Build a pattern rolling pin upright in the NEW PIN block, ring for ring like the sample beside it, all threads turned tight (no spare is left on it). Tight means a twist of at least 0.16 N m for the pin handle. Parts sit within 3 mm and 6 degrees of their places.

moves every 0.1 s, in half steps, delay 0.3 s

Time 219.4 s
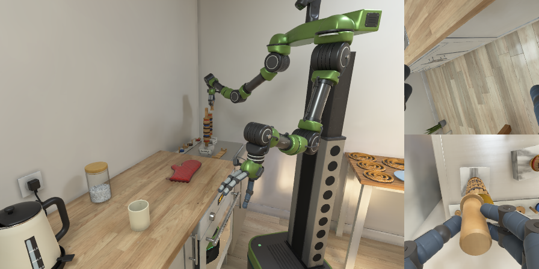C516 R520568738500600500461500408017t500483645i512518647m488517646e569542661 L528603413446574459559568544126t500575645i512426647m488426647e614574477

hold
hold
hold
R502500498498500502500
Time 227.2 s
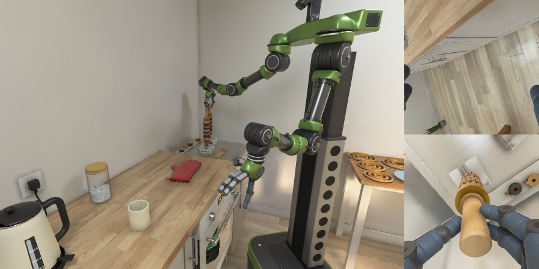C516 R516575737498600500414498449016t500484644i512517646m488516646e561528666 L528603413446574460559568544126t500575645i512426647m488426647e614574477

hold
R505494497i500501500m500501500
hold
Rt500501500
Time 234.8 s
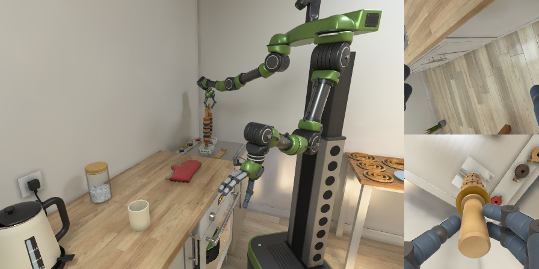C516 R517575737500600500403500475022t500480644i512520646m488519646e559520669 L528603413446574459559568544126t500575645i512426647m488426647e614574477

R504494497500370500500
R504492499502360500500
R504492499502356500500
R504494499502356500500t500501502i500498501m500497501
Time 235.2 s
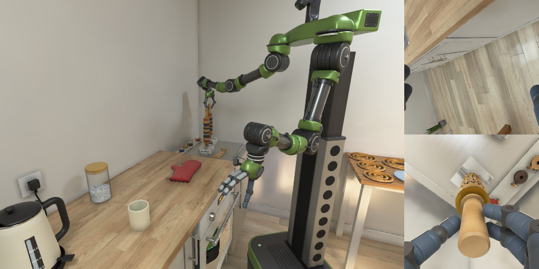C516 R516575737500600500410499456023t500480644i512520646m488519646e560526667 L528603413446574459559568544126t500575645i512426647m488426647e614574477

R502494500502356500500t500502502i500497501
R502494500502364502500t500503501i500496501
R502500500502398502500t500504498i500497499m500497499
R502508500502446502500t500513494i500491496m500490496
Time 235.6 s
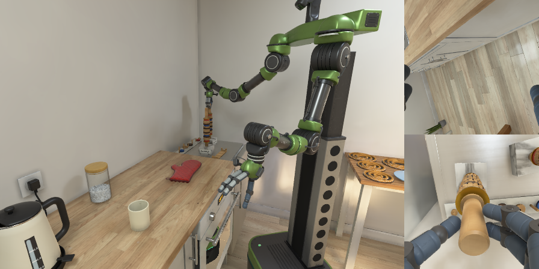C516 R516574737500600499471499404023t500480645i512520646m488519646e567542660 L528603413446574459559568544126t500575645i512426647m488426647e614574477

R504510497500520500500t500516492i500488494m500488494
R505510497500582500500t500512495i500491496m500491496
R505508497498624500500t500512496i500490497m500489497
R506510499500640500500t500515494i500487496m500487496
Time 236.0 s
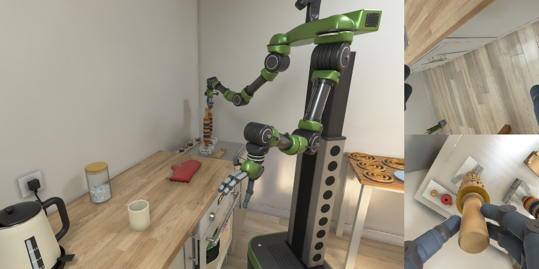C516 R516574737500600500533500406018t500482645i512518646m488516646e574548658 L528603413446574459559568544126t500575645i512426647m488426647e614574477

R506510499500646498500t500517493i500486495m500485495
R506512499500648498500
R506512499500648498500t500516494i500486496
R506510499499642496500t500512496i500490497m500489497
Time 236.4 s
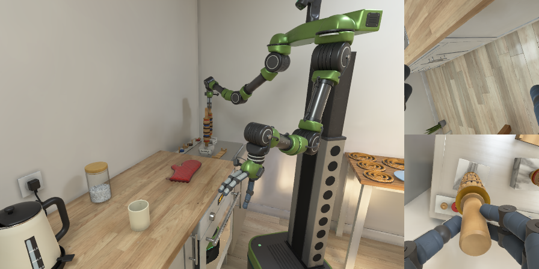C516 R516574737499600499490499401016t500483644i512517645m488516646e569544659 L528603413446574460559568544126t500575645i512426647m488426647e614574477

R507504496499606496500t500504499i500496499m500496499
R509500496499558494500t500499500i500501500m500501500
R508498498501484496500t500498500i500502500m500502500
R504496499502422498500t500498500i500503500m500502500
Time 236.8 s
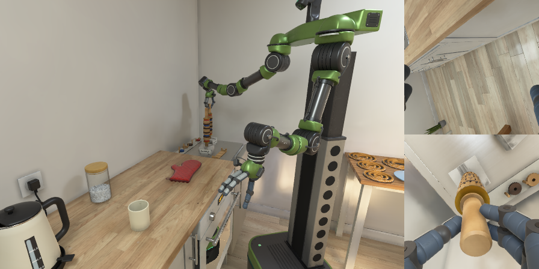C516 R516575737498600500414498449016t500484644i512517646m488516646e561528666 L528603413446574460559568544126t500575645i512426647m488426647e614574477

R504494499502380500500
R505490497502362500500m500501500
R505490497502356500500
R504492499502356500500t500501502i500498501m500497501
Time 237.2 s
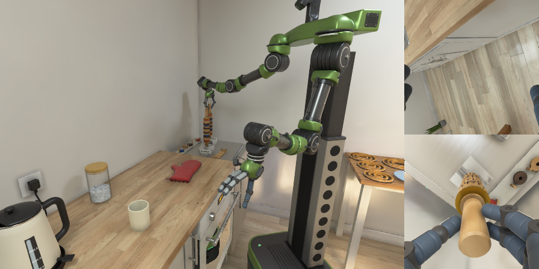C516 R516575737499600500411499455021t500481644i512519646m488518646e560526667 L528603413446574459559568544126t500575645i512426647m488426647e614574477

R502494500502356500500t500502501i500497501
R502496500502364500500t500497501m500497500
R502502500504398501500t500504498i500498499m500497498
R502508500502446502500t500514494i500491496m500490496
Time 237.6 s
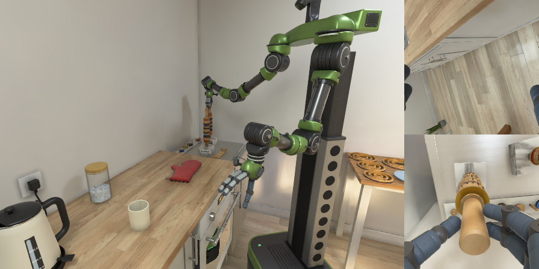C516 R516574737499600499471499404022t500480645i512520646m488519646e568542660 L528603413446574459559568544126t500575645i512426647m488426647e614574477

R506510499500520500500t500522491i500486494m500485494
R505508497500582500500t500518493m500486495
R505508497500624500500
R506508499500640500500t500515494
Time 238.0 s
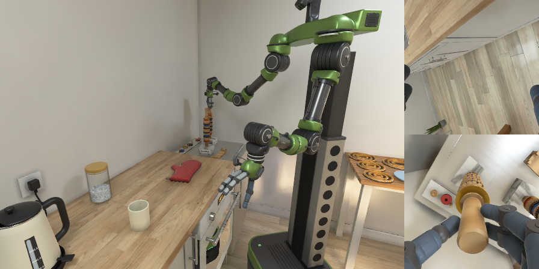C516 R516574737500600500533500406018t500482644i512518646m488516646e574548658 L528603413446574459559568544126t500575645i512426647m488426647e614574477

R506510499500646498500
R506512499500648498500i500488496
R506512499500648498500
R508510498499640496500t500511496i500491497m500490496
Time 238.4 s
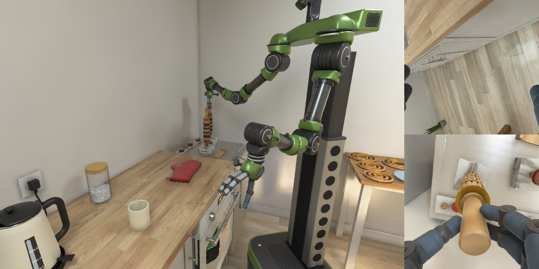C516 R516575737499600500479499402016t500483644i512517645m488516646e569544659 L528603413446574460559568544126t500575645i512426647m488426647e614574477

R507504496499606496500t500504499i500497499m500496499
R507500496499558496500t500499500i500501500m500501500
R506498499502484498500t500498500i500502500m500502500
R504496499502422498500t500498500i500502500m500502500
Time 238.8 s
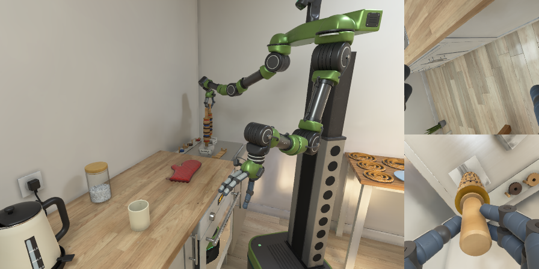C516 R516575737498600500420498441016t500484644i512517645m488516646e561528666 L528603413446574460559568544126t500575645i512426647m488426647e614574477

R506494499502378498500
R505490497502362498500m500501500
R505490497502358500500
R504492497502356500500t500501501i500498501m500498501
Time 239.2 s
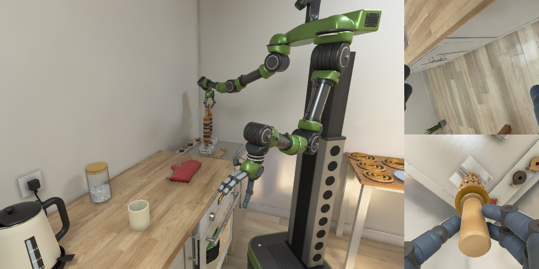C516 R516575737499600500407499462020t500481644i512519646m488518646e560526667 L528603413446574459559568544126t500575645i512426647m488426647e614574477

R502494500502356500500t500502501
R502494500502362500500t500497501i500497501
R502500502502398502500t500503499i500498499m500497499
R502508500502446502500t500513495i500491496m500490496
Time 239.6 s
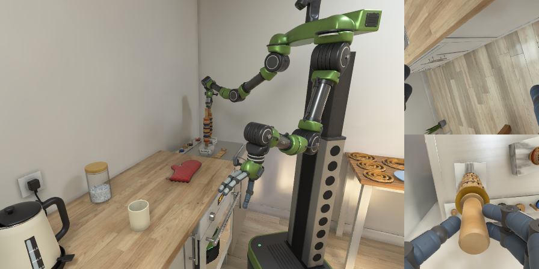C516 R516574737499600499461499408022t500480644i512520645m488519646e568542660 L528603413446574459559568544126t500575645i512426647m488426647e614574477

R506510499500520502500t500522490i500485493m500484493
R505510497500582500500t500519492
R505508497500624500500i500486495m500485494
R505510497500642498500
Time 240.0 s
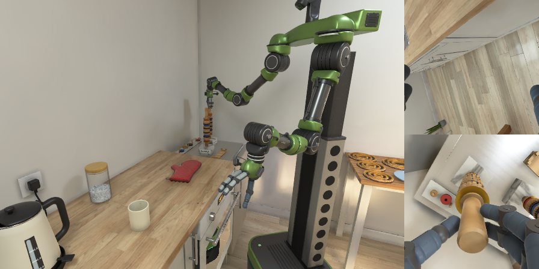C516 R516574738500600500533500406018t500481644i512517646m488516646e574548659 L528603413446574459559568544126t500575645i512426647m488426647e614574477

R506510499500646498500
R506512499500648498500
R506512499500648498500
R506510499499640496500t500513495i500490497m500488496
